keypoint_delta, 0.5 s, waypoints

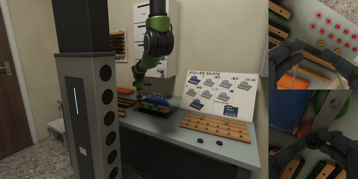R 30 342 985, 0 100 0, -6 0 -100, 16, tips 0 -18 145, 12 15 146, -12 15 146. L -422 148 1177, 0 100 0, -98 0 20, 28, tips 0 23 146, 12 -22 146, -12 -22 146. Base. Camera 426, -1 26 97, 100 3 0

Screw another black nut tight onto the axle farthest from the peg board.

R500500498511500480489500520t500510496i500493498m500493498 L500500499496499502504500500t500500500i500499500m500500500 B500500500
